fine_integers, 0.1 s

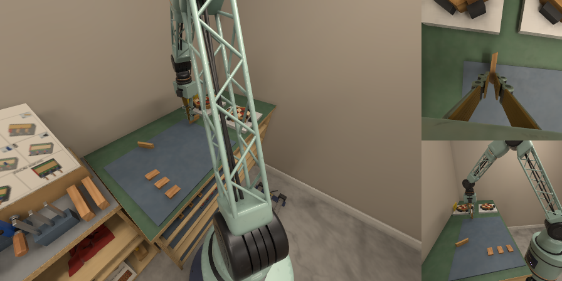R 663 -432 88, 0 -7 -100, -100 2 0, 15. Base. Head -52 41. Camera 32 144 601, 47 -59 -66, -79 -62 0
66263,-43177,8827,21663,-22002,821,1487,0,0,0,-9054,7162

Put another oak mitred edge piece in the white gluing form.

64892,-45052,11773,22475,-21231,669,1016,4,4,0,-9047,7166
